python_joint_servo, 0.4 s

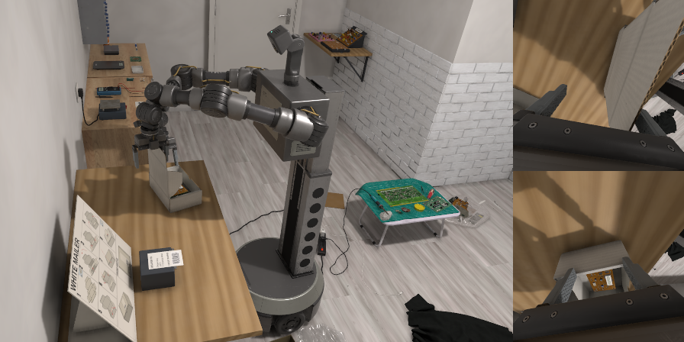R joints 87 29 -98 88 -64 13 48, 548 -143 81, -8 37 -93, -98 -20 0, 84. L joints 110 -11 -126 45 -74 41 68, 638 39 222, 0 0 -100, -98 -20 0, 110. Torso joints 743. Base. Camera 847 1538 1139, -34 -77 -53, -93 36 8
right.servo_j([1.520, 0.514, -1.710, 1.537, -1.122, 0.226, 0.844])
right.gripper.move(0.084)
left.servo_j([1.912, -0.200, -2.202, 0.790, -1.300, 0.724, 1.184])
left.gripper.move(0.110)
torso.move(0.743)
base.move(0.000, 0.000, 0.000)

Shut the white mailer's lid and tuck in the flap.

right.servo_j([1.501, 0.503, -1.725, 1.525, -1.112, 0.200, 0.839])
left.servo_j([1.877, -0.161, -2.138, 0.865, -1.289, 0.626, 1.238])
torso.move(0.742)
